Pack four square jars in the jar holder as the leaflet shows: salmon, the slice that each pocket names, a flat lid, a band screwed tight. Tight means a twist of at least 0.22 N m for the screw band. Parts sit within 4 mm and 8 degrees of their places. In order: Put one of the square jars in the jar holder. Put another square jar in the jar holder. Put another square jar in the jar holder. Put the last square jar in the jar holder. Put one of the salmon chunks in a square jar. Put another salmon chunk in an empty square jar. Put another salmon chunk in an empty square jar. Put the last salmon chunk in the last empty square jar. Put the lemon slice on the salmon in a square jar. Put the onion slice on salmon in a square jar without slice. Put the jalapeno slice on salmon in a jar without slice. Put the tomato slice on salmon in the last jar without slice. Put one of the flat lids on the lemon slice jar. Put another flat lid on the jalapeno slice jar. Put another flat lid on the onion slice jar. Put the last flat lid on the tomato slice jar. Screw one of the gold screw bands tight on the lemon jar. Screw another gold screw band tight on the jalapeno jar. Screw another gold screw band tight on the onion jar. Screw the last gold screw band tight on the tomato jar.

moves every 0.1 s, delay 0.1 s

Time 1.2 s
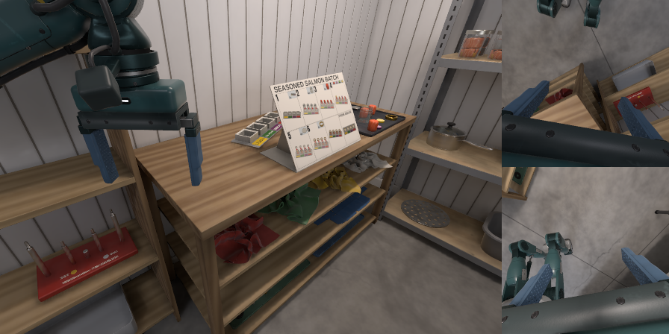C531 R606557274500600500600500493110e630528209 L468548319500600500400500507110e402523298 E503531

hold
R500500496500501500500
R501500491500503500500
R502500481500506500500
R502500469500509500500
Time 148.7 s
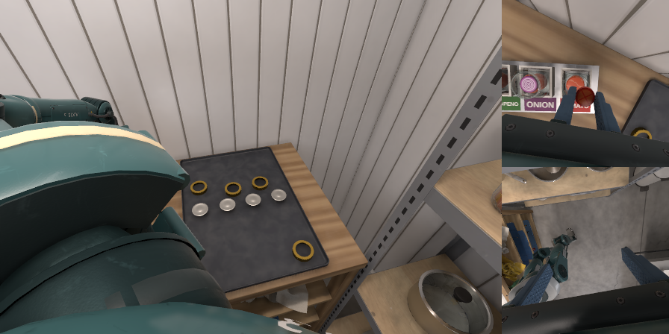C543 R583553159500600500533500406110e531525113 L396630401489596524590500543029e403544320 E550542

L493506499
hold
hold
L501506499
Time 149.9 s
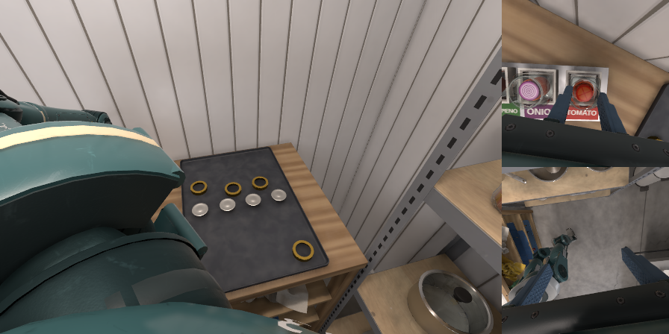C543 R583553159500600500533500406110e531525113 L393637400489597523590500543044e405546323 E550542

hold
hold
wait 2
L501492499
L504484499
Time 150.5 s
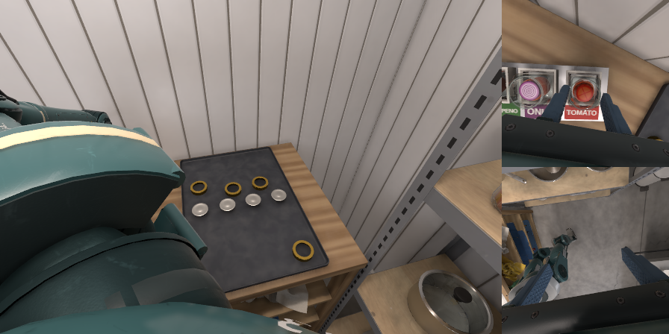C543 R583553159500600500533500406110e531525113 L393637400489597523590500543050e405546323 E550542

L518480498499497500500e494494491
L535481497498494499518
L545489497498493499500
L551497495498493499500
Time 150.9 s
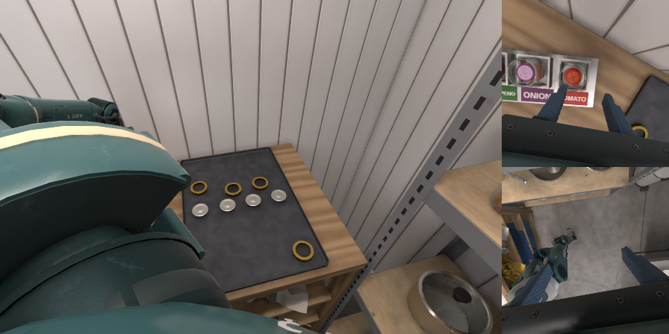C543 R583554159500600500533500406110e531525113 L402630399489597521588500547056e403543320 E550542

L553500495498492498500
L553500495497492498500
L553500495497492498500
L553501495497492498500e514504516
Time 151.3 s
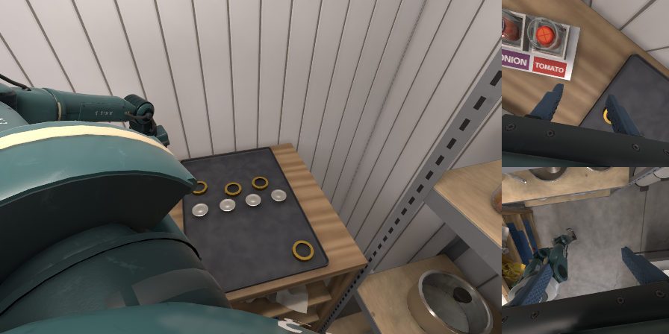C543 R583554159500600500533500406110e531525113 L428629396488598516581500558068e406541324 E550542

L552501494498492498500e516505517
L553500495498492498500e518504518
L553500495498492498500
L554500495498492497500
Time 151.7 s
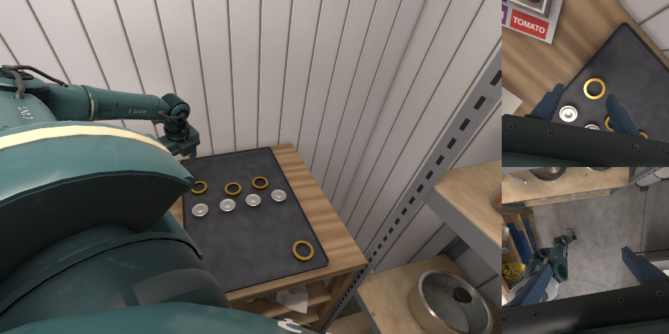C543 R583554159500600500533500406110e531525113 L451629393489599511573500568068e413543332 E550542

L553500494498492497500
L552500495498492498500
L553500495498492498500
L553500495498492497500
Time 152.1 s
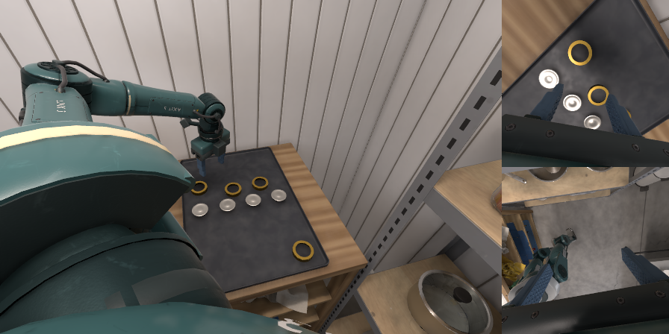C543 R583554159500600500533500406110e531525113 L475629390492599507564500577068e424544341 E550542

L553500495498492497500
L554501495498492497500
L553503496499492497500e538501515
L552506495499492497500
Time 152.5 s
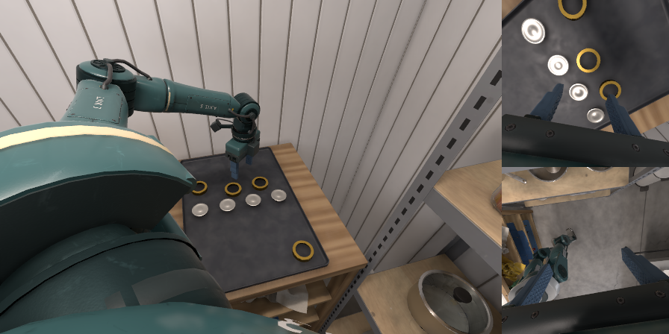C543 R583554159500600500533500406110e531525113 L499630387495600503554500584068e440546349 E550542

L550512496499493497500
L547521496499494498500
L539530497499495498500
L529536497499496498500
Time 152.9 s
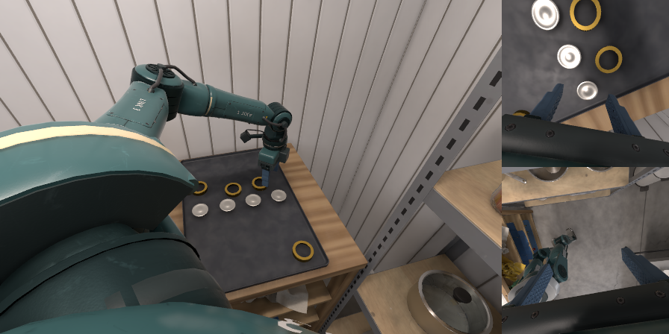C543 R583554159500600500533500406110e531525113 L521637385498600500545500590068e458549353 E550542

L515531499500497499500
L505520500
L500510500
L500503500
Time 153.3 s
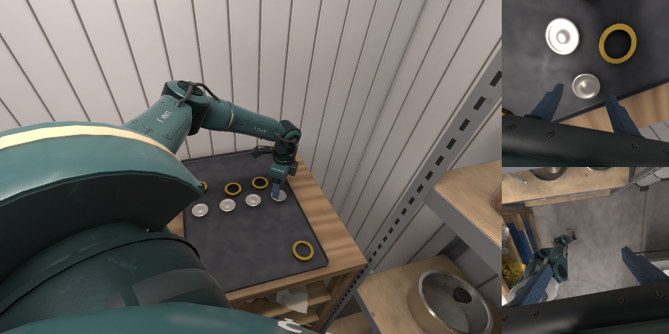C543 R583554159500600500533500406110e531525113 L527649384499600499541501591068e469556353 E550542

hold
hold
L500508500
L501517500
L501519500
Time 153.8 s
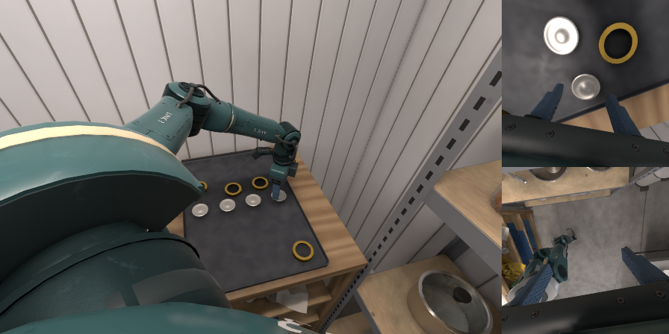C543 R583554159500600500533500406110e531525113 L527649385500600500541500591068e470558353 E550542

L501515500
L500509500
hold
L500500500
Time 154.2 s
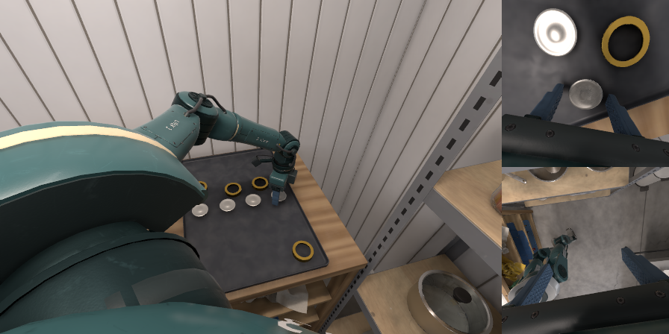C543 R583554159500600500533500406110e531525113 L527657384499600500541501591068e473561352 E550542

L500500500500500499481
hold
hold
hold
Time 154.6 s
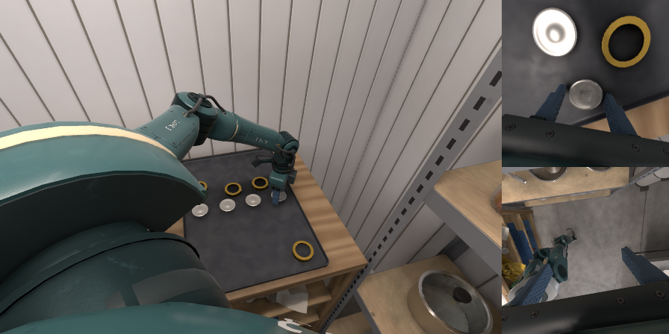C543 R583554159500600500533500406110e531525113 L527657384500600500541500591055e472561352 E550542

L500498500
L500493500
L500485500500500500497
L500471500
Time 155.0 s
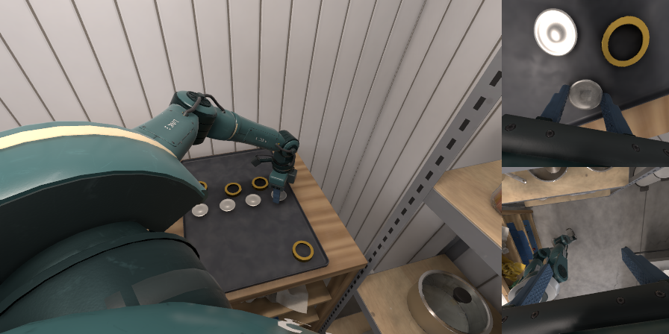C543 R583554159500600500533500406110e531525113 L527656384500600500541500591051e472561352 E550542

L500459501
L500456500e487476504
L501458499
L500467500
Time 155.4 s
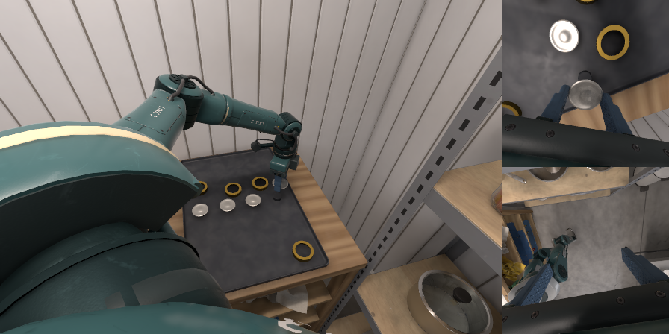C543 R583554159500600500533500406110e531525113 L527642385501600500541500591051e466552354 E550542

L500480500
L500491500
hold
hold
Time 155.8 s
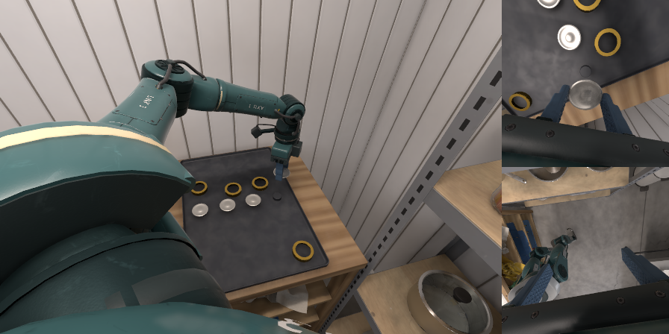C543 R583554159500600500533500406110e531525113 L527629384500600500541500591051e463548354 E550542

hold
B496502500
B485508500
B472515500
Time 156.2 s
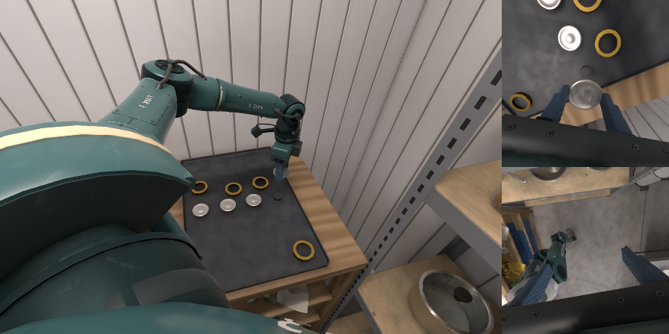C543 R583554159500600500533500406110e531525113 L527630384500600500541500591051e463548354 E550542

B462521501
B459522501
B464519500
B475513500
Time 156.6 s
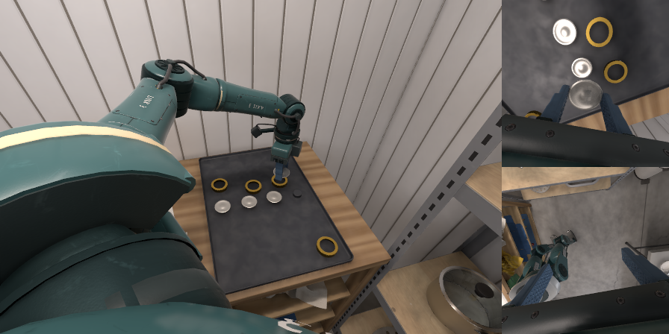C543 R583554159500600500533500406110e534525113 L527629384500600500541500591051e466548355 E550542

B490506500
hold
L502501501500500501500
hold
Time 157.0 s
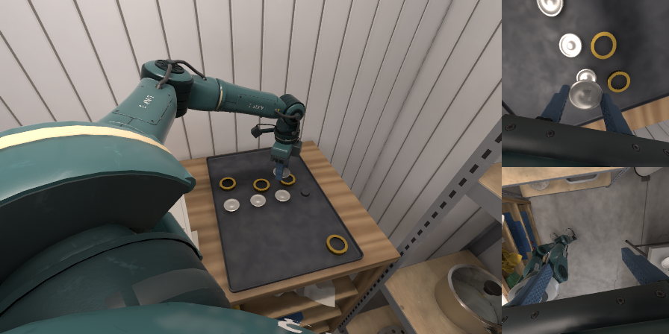C543 R583554159500600500533500406110e530525113 L527630384500600500542500591051e463548354 E550542

L499499500
hold
hold
hold
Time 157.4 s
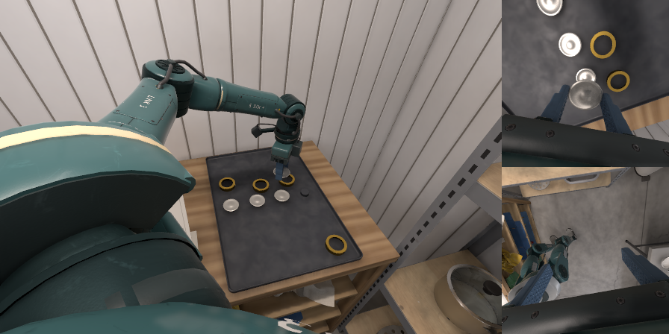C543 R583554159500600500533500406110e531525113 L527629385500600500541500591051e463548354 E550542

hold
L492500499
L482500497
L469500496
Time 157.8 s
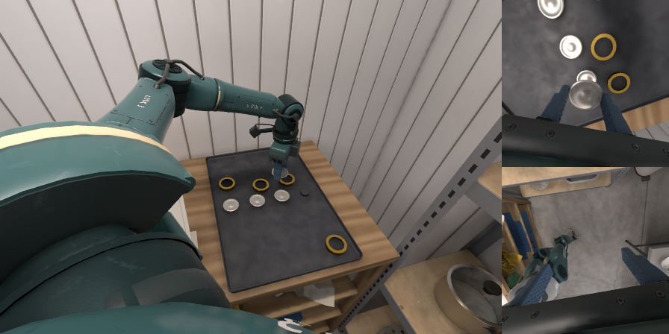C543 R583554159500600500533500406110e531525113 L524630384500600500541500591051e462548354 E550542

L457500494
L451500493
L449500492
L449500492
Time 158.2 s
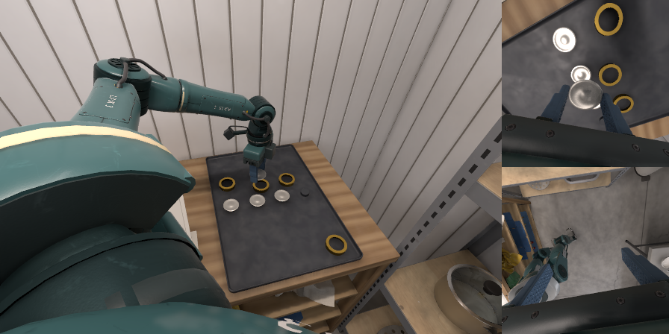C543 R583554159500600500533500406110e531525113 L505629382500600500542500591051e445546351 E550542

L448500492
L449500493
L449500493
L448501492
